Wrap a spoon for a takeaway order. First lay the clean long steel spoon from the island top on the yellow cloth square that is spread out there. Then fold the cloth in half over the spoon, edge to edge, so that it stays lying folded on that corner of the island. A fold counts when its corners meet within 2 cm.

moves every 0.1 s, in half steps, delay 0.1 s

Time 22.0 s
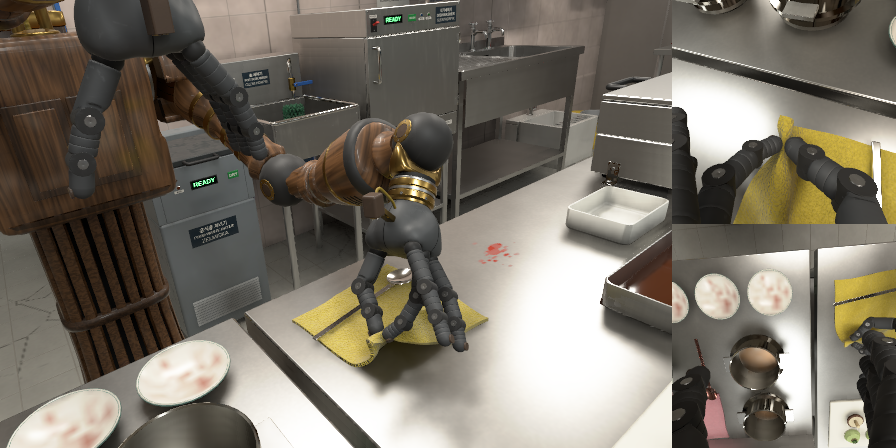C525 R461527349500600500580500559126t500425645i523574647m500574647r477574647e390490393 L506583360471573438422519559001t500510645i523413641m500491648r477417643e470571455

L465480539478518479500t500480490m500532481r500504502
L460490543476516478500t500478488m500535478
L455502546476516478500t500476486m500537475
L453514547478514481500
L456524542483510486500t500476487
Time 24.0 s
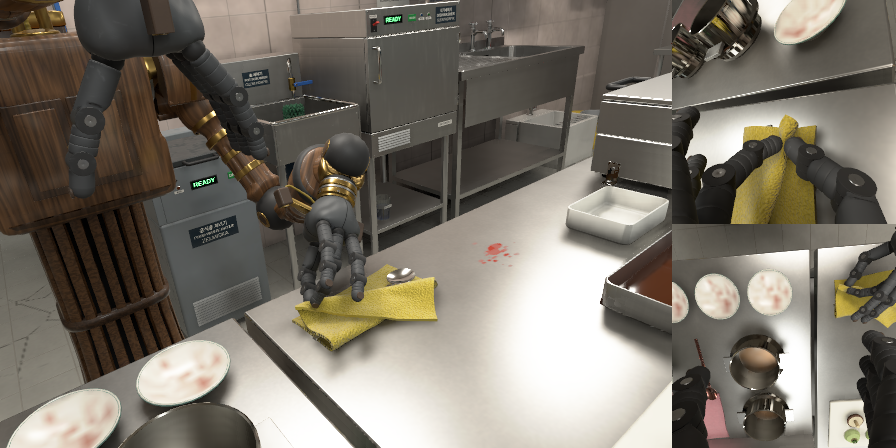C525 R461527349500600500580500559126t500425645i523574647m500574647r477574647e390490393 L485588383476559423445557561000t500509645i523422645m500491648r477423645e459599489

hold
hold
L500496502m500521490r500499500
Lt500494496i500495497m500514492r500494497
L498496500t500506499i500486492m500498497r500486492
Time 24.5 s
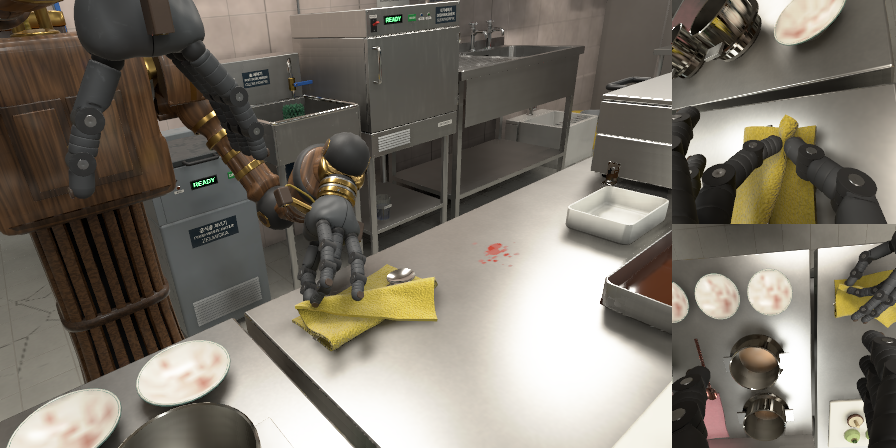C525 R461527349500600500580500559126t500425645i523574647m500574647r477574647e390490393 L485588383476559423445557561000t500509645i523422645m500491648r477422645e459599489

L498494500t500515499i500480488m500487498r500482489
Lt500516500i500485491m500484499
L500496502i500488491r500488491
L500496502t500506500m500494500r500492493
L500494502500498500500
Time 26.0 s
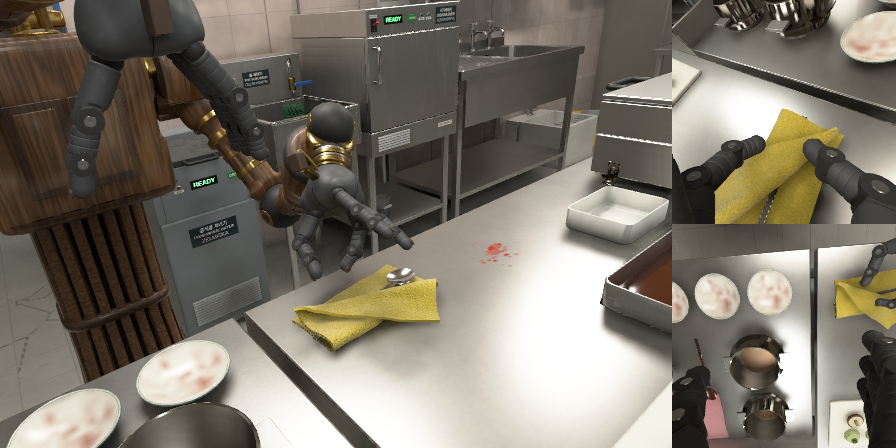C525 R461527349500600500580500559126t500425645i523574647m500574647r477574647e390490393 L493577385498561421414539532032t500526645i523399631m500476646r477398629e461597488

L531492500505468515500
L533496501505468515500
L535498499505468515500
L535498499505470513500
L533500499505470513500
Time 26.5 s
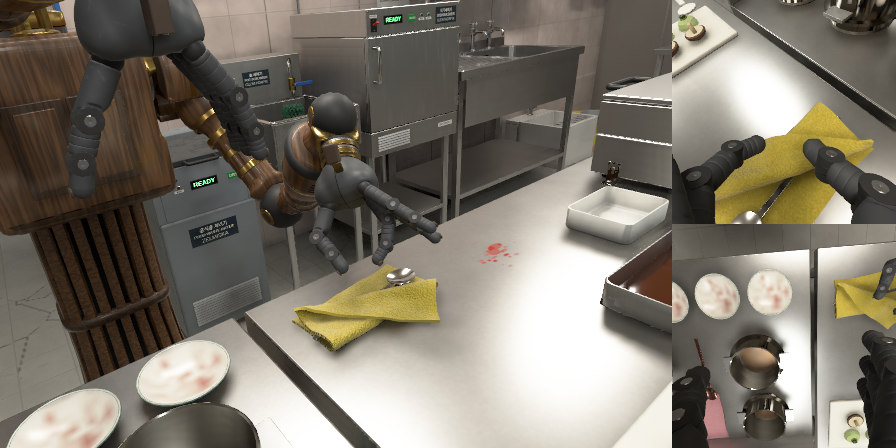C525 R461527349500600500580500559126t500425645i523574647m500574647r477574647e390490393 L502576385512565425403523505032t500526645i523399631m500476646r477398629e463595484

L533502497503468515500
L535504497503468515500
L535506497505468515500
L535508497505468515500
L534512495505470513500
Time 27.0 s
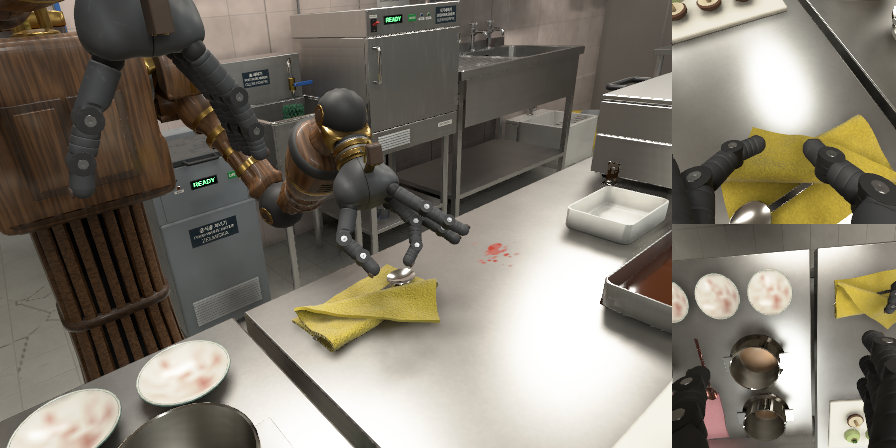C525 R461527349500600500580500559126t500425645i523574647m500574647r477574647e390490393 L512577384523571433403509476032t500526645i523399631m500476646r477398629e463593478

L528514494503472513500
L521516496504474511500
L515514499504480509500
L507514495503486507500
L503510495
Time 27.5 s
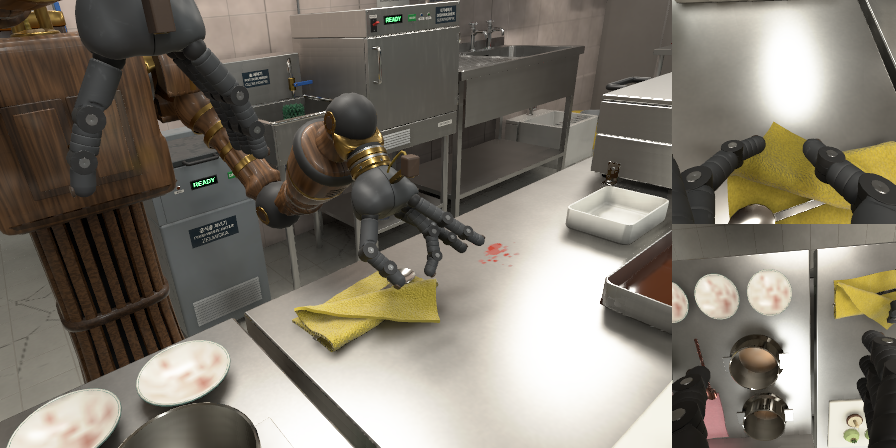C525 R461527349500600500580500559126t500425645i523574647m500574647r477574647e390490393 L519582384529576442411500455032t500526645i523399631m500476646r477398629e463590472

L501502496500498500500
hold
hold
hold
R502500502 L501500504
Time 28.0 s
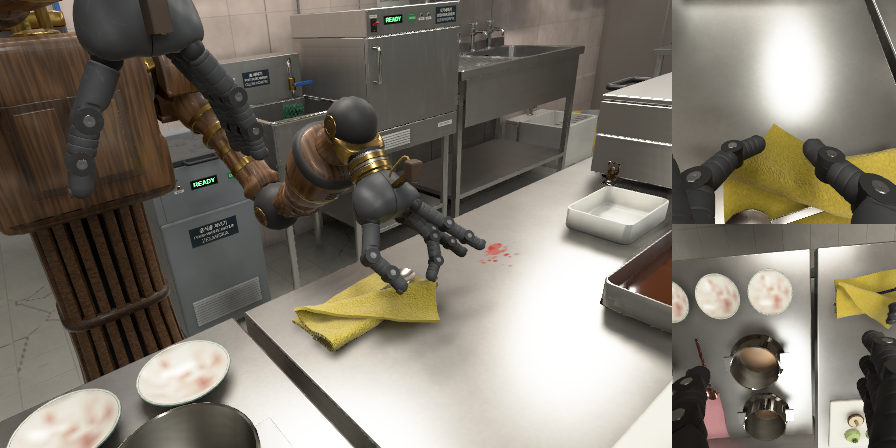C525 R461527349500600500581500559126t500425645i523574647m500574647r477574647e390490393 L519583383530576443412499453032t500526645i523399631m500476646r477398629e462590471

L503506503
L506514499
L509524498
L509530496
L509532498
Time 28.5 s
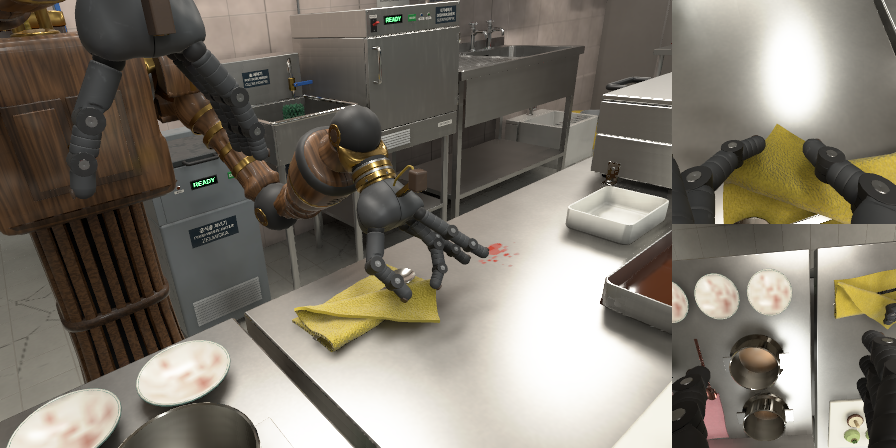C525 R461527349500600500580500559126t500425645i523574647m500574647r477574647e391490393 L521587382530577443412499453032t500526645i523399631m500476646r477398629e462591472

L506528499500500500500
L502522500
L500516500
R498498500 L500510500
L500504500
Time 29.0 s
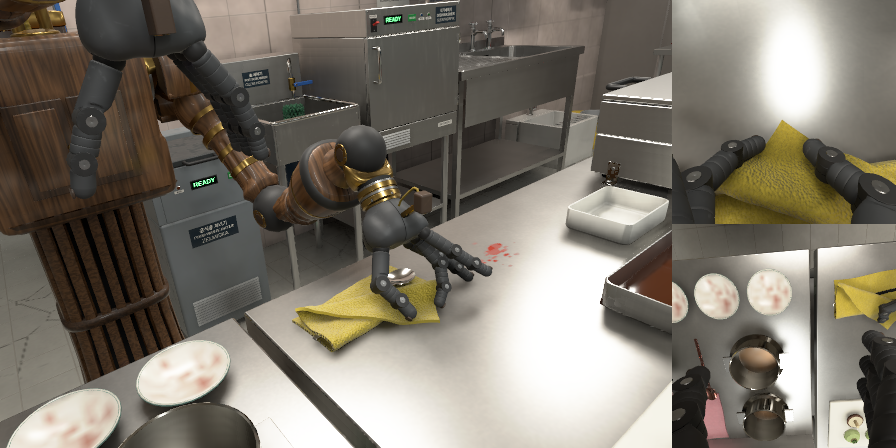C525 R461527349500600500580500559126t500425645i523574647m500574647r477574647e391490393 L522593382530577443412499453032t500526644i523399631m500476646r477398629e461593474

hold
Lt500500501
hold
Lt500496500i500498498m500504500
L500504500t500495500
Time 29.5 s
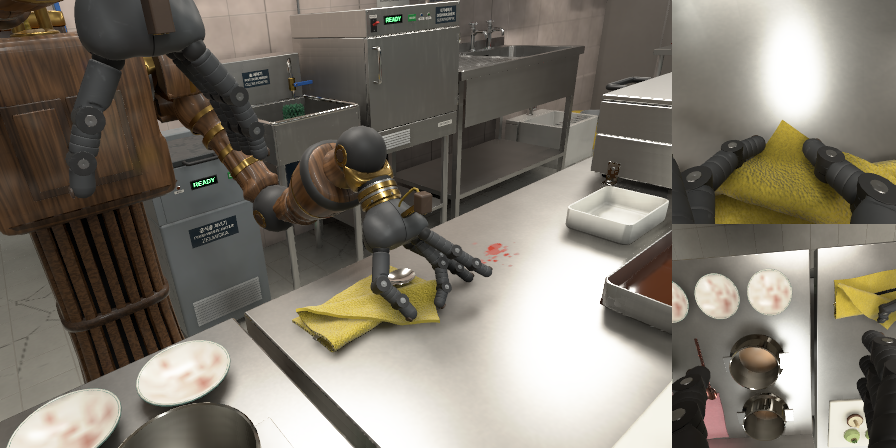C525 R461527349500600500580500559126t500425645i523574647m500574647r477574647e391490393 L522593382530576443412499453031t500525645i523399631m500476646r477398629e461593474

Lt500495500m500504500
R500498502 Lt500495500m500504500
L500506500t500495500m500504500
L502506500t500495500m500504500
L502506500t500496500m500504500
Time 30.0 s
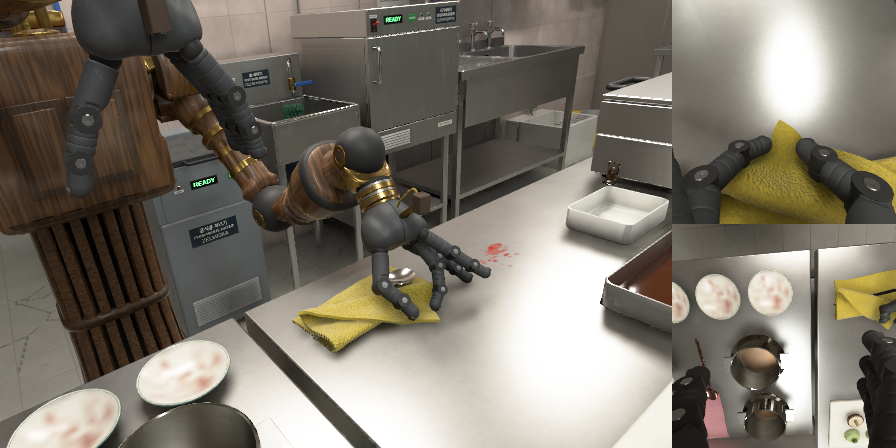C525 R461527349500600500580500559126t500425645i523574647m500574647r477574647e390490393 L521593382530576442412499453019t500519645i523400632m500482646r477398629e461593474

R502498500 L502508500t500496500m500504500
Lt500496500m500504500
Lt500496500m500504500
Lt500496500m500504500
Lt500496500m500505500
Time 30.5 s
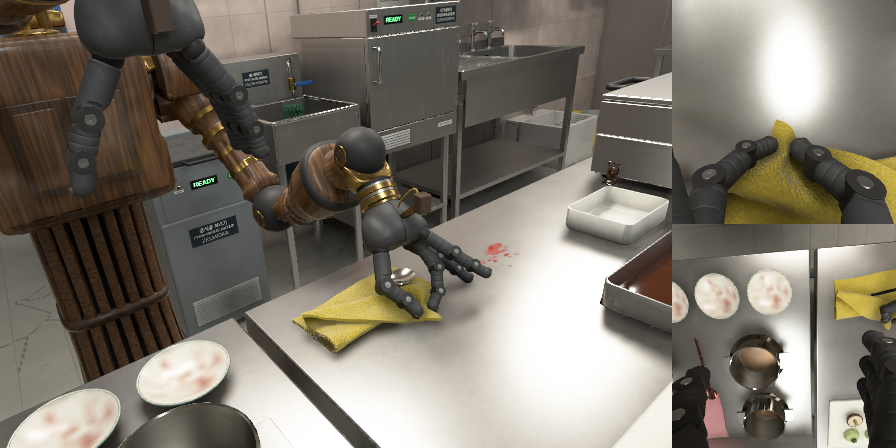C525 R461527349500600500580500559126t500425645i523574647m500574647r477574647e391492393 L522593382530576442412499453008t500514644i523400632m500488646r477398629e461593474

Lm500505500
L500510500t500496501m500505500
Lt500501501m500506500
Lt500501500m500507499
L502510500m500508499
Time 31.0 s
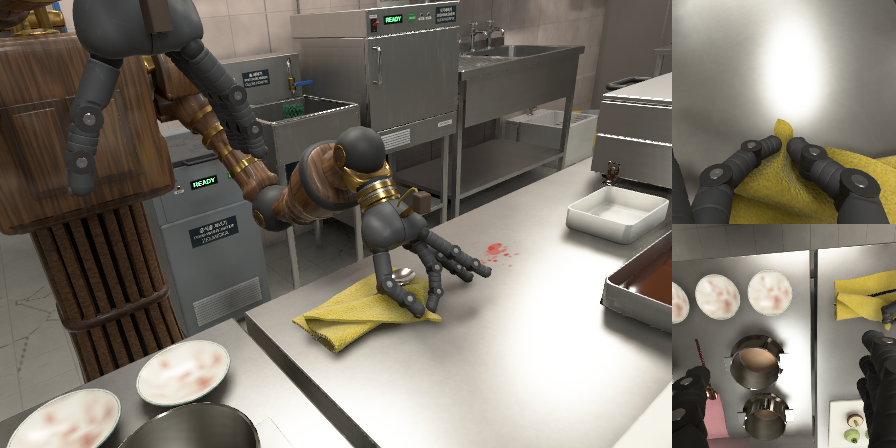C525 R461527349500600500580500559126t500425645i523574647m500574647r477574647e390490393 L522593382530576442412499453003t500512645i523400632m500491648r477398629e461593474

Lm500509499
Lt500495498m500509496
Lt500485494i500501500m500522488r500502502
Lt500477489i500503503m500532478r500504504
Lt500476488i500506504m500535476r500506505
